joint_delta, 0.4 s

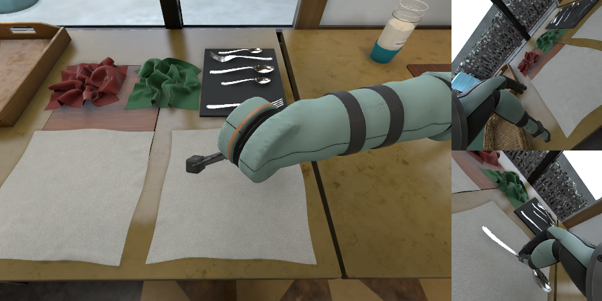R joints 103 45 -76 124 90 -114 139, 500 -22 55, 1 0 -100, 100 1 1, 0, tips 12 37 103, 17 42 104, 4 45 104. L joints -43 71 89 133 125 -92 47, 345 442 186, 0 0 -100, -100 0 0, 81, tips 13 10 103, 18 -89 104, 3 -89 105. Torso joints 94. Base. Head 0 35. Camera 258 2 422, 56 0 -83, 0 -100 0

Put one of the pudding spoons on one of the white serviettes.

R533476458565537457620501t503514494i500490496m500496498 B500500500
